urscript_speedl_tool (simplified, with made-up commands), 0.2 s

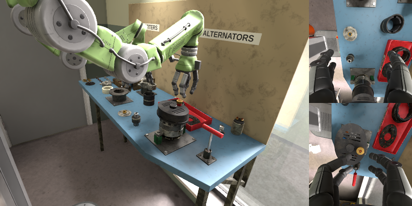R 134 268 677, 0 100 0, 66 0 75, 41, tips 18 -28 146, 18 29 147, -18 28 146, -18 -28 147. L -73 306 870, 0 100 -1, 82 0 57, 126, tips 19 74 147, 18 -73 147, -18 -73 147, -18 74 147. Base. Camera 500, 2 43 90, 100 -4 0

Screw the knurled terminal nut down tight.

halt
